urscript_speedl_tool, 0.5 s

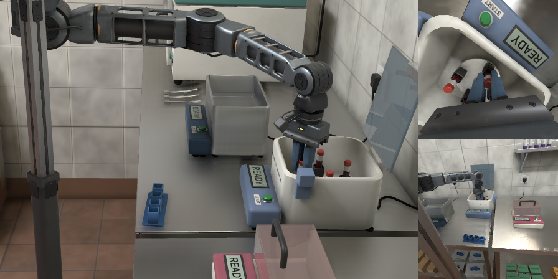R 255 712 1392, 0 100 0, -76 0 65, 18. Camera 1705, 2 42 91, 100 -5 0

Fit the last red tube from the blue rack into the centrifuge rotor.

speedl(in_tool([0.000, 0.000, -0.013, 0.00, 0.00, 0.00]), a=5)
rq_move(157)
